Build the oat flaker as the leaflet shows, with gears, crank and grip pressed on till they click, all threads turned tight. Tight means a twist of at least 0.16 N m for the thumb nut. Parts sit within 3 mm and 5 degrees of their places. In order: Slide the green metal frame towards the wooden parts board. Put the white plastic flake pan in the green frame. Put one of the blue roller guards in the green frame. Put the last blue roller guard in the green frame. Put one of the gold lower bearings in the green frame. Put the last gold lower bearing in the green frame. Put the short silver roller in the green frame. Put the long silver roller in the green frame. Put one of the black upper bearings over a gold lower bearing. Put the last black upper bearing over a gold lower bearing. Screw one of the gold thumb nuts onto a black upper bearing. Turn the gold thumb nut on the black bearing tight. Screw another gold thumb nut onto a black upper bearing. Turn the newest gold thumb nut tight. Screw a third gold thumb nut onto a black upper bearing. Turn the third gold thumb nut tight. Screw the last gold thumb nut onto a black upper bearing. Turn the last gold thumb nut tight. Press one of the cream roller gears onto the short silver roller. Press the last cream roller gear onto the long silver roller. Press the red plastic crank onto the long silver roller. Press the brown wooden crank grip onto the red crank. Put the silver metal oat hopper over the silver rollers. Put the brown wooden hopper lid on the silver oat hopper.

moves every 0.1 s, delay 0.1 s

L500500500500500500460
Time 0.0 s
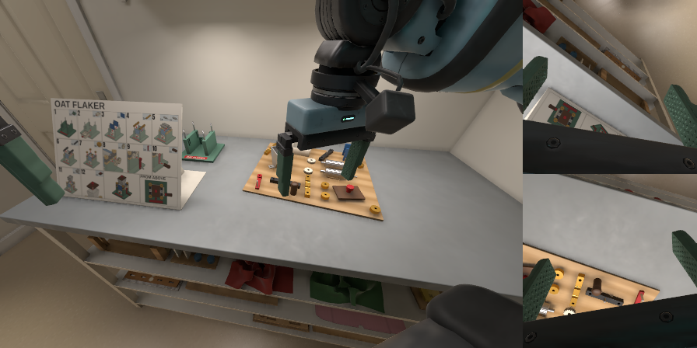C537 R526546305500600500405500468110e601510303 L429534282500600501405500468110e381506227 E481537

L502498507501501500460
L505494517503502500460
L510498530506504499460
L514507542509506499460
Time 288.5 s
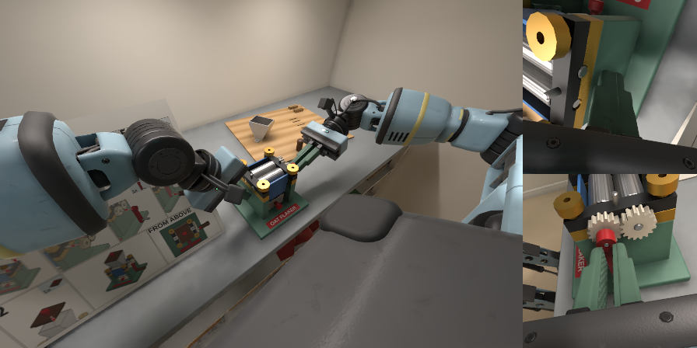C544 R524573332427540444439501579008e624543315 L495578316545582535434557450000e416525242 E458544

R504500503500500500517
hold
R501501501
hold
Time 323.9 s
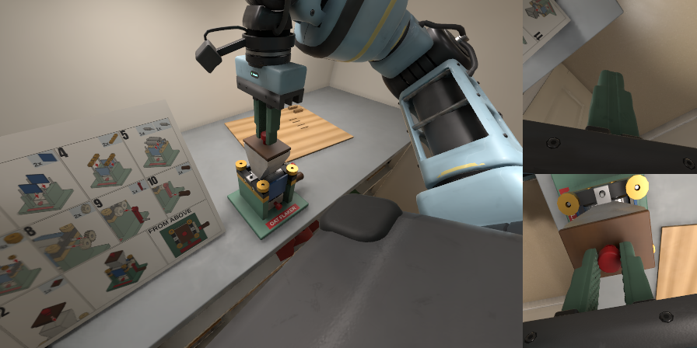C544 R506547323500600501439499579020e576520340 L395535218499600500477500403000e391517149 E458544

R500501500
hold
R500501500500500500511
hold
hold
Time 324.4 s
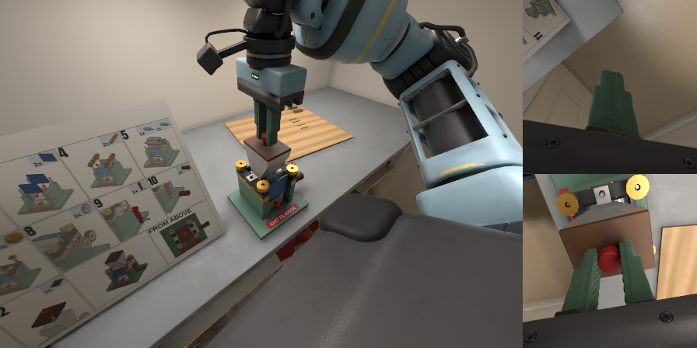C544 R506547323500600501439499579025e576520340 L395535218499600500477500403000e391517149 E458544

hold
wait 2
R500491501
R502482503
R510480510
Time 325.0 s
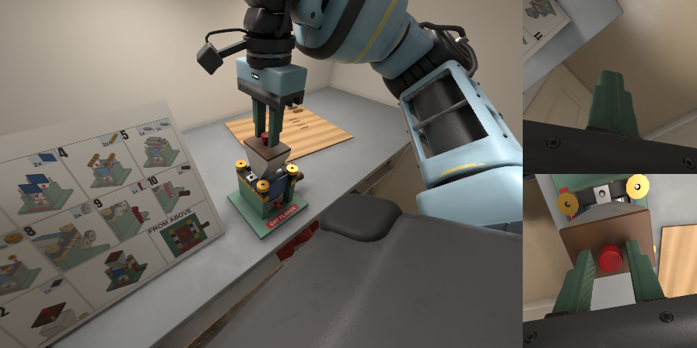C544 R506546323500600501439499579031e576519339 L395535218499600500477500403000e391517149 E458544

R520483518500500500529e516497495
R529487527e527503494
R535490534e533501490
R538493537e535496486
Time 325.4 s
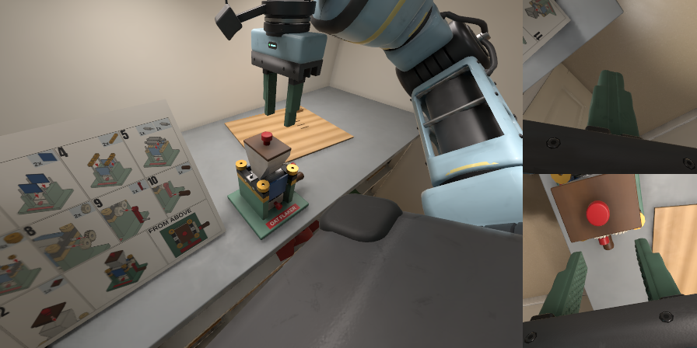C544 R514538331499600501439499579054e583519338 L395535218499600500477500403000e391517149 E458544

R538494536e534495484
R535499532e527499487
R529504528e521502490
R520507521e514505494
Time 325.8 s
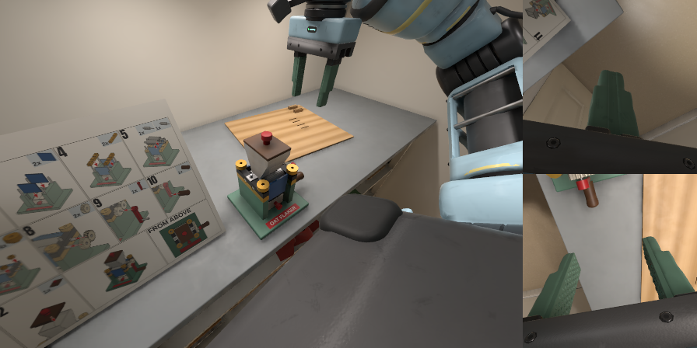C544 R530536346499600500439499579060e597517331 L395535218499600500477500403000e391517149 E458544

R513507513e509506497
R507504506
hold
hold
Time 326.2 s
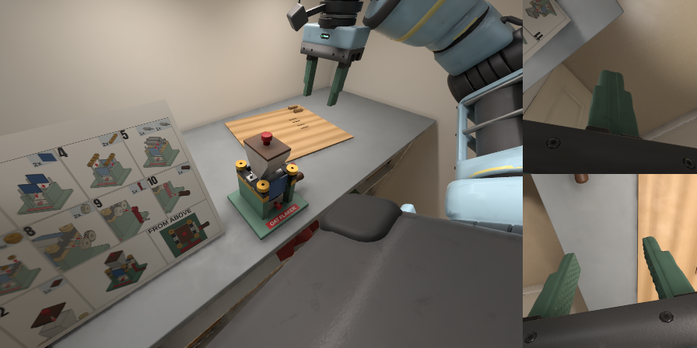C544 R537539353499600501439499579060e601520330 L395535218499600500477500403000e391517149 E458544

hold
hold
hold
hold
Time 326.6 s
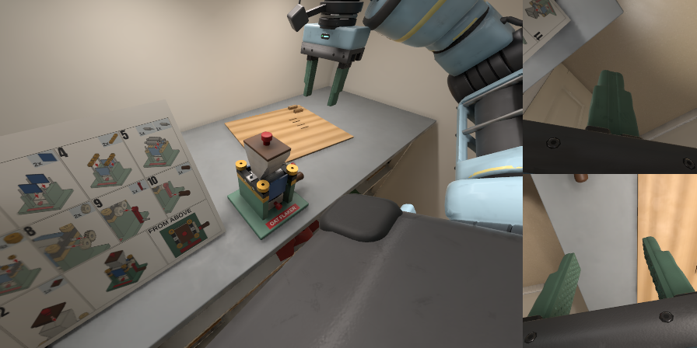C544 R537539353499600501439499579060e601520330 L395535218499600500477500403000e391517149 E458544

hold
hold
hold
hold
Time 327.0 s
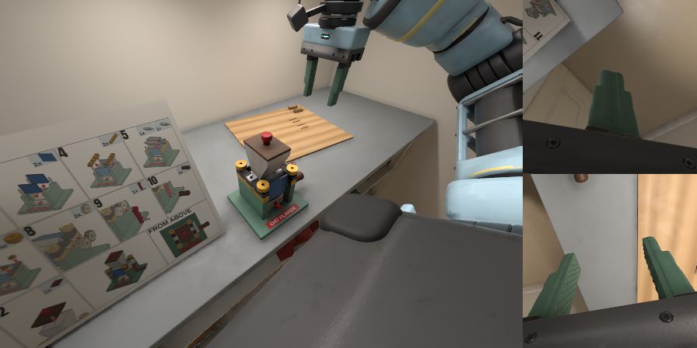C544 R537539353499600501439499579060e601520330 L395535218499600500477500403000e391517149 E458544

hold
hold
hold
hold
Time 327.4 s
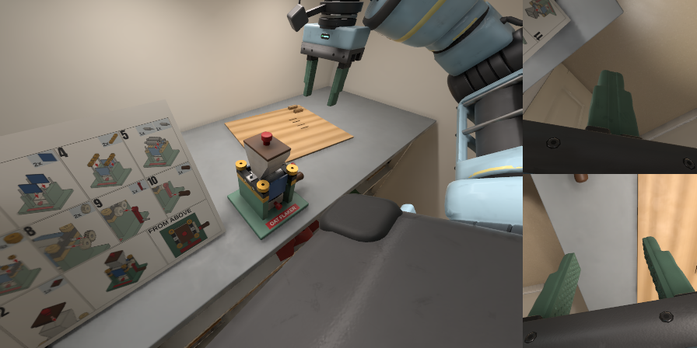C544 R537539353499600501439499579060e601520330 L395535218499600500477500403000e391517149 E458544

done
